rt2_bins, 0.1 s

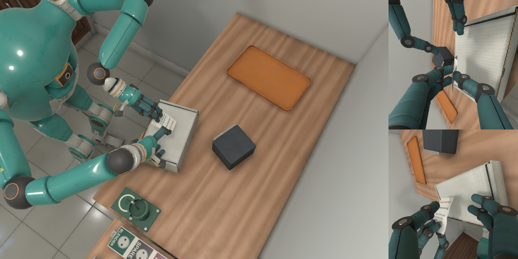R 621 -89 959, 15 68 -72, -19 -69 -69, 55, tips 0 -34 146, 12 41 147, -12 35 147. L 563 -24 976, 78 -1 -62, -62 -1 -78, 0, tips 0 6 145, 12 -7 147, -12 -7 146. Base. Camera 889 -422 1904, -18 39 -90, 92 40 -1

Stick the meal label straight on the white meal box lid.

0 127 124 132 128 128 128 152 128 128 128 128 128 128 128 128 128 131 128 127 128 128 128 255 128 128 128 128 128 128 128 128 128 128 128 128
